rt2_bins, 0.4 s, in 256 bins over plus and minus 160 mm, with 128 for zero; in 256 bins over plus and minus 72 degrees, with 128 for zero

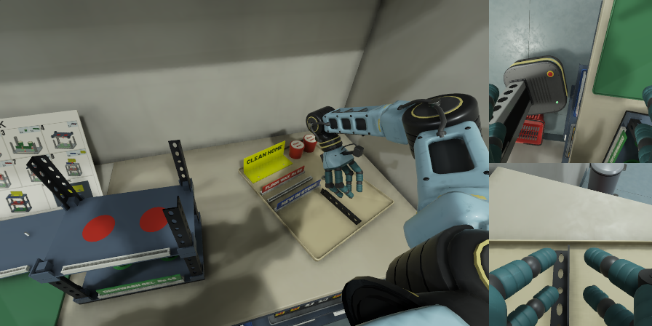R 316 -526 965, -71 -1 -71, -3 100 1, 22, tips 19 -19 131, 19 19 131, -19 19 131, -19 -19 131. L 331 404 1105, -2 -8 -100, 99 -17 0, 112, tips 19 67 131, 19 -66 131, -19 -66 131, -19 66 131. Base. Head -32 44. Camera 122 -44 1486, 61 -38 -70, -53 -85 0

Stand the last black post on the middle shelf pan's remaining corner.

0 128 127 120 128 128 128 246 128 132 126 128 122 126 128 122 126 128 135 126 128 128 128 128 128 128 0 128 128 128 128 128 128 128 128 128 128 128 128 128 128 128 128 128
